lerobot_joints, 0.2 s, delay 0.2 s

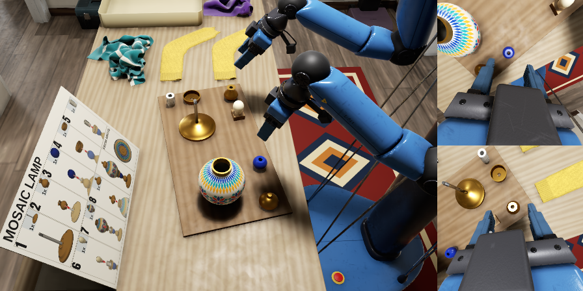R joints 18 -15 125 3 -76 -4, 443 -323 188, 55 -13 -83, -24 -97 0, 64. L joints -37 -1 118 1 -100 -2, 394 -23 192, 23 -19 -96, -63 -78 0, 56. Torso joints 751. Base. Camera 545 563 848, -2 -63 -78, -100 4 0
{"right_j1.pos": 18.0, "right_j2.pos": -15.0, "right_j3.pos": 124.9, "right_j4.pos": 2.6, "right_j5.pos": -75.7, "right_j6.pos": -4.1, "right_grip.pos": 68, "left_j1.pos": -36.9, "left_j2.pos": -1.3, "left_j3.pos": 118.1, "left_j4.pos": 0.7, "left_j5.pos": -99.8, "left_j6.pos": -2.0, "left_grip.pos": 60, "t1.pos": 750.8, "forward.pos": 0.0, "left.pos": 0.0, "turn_left.pos": 0.0}

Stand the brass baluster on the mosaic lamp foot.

{"right_j1.pos": 18.0, "right_j2.pos": -14.8, "right_j3.pos": 125.6, "right_j4.pos": 2.6, "right_j5.pos": -76.7, "right_j6.pos": -4.0, "right_grip.pos": 68, "left_j1.pos": -36.9, "left_j2.pos": -1.0, "left_j3.pos": 118.7, "left_j4.pos": 0.7, "left_j5.pos": -100.7, "left_j6.pos": -2.0, "left_grip.pos": 60, "t1.pos": 708.4, "forward.pos": 0.0, "left.pos": 0.1, "turn_left.pos": 0.0}
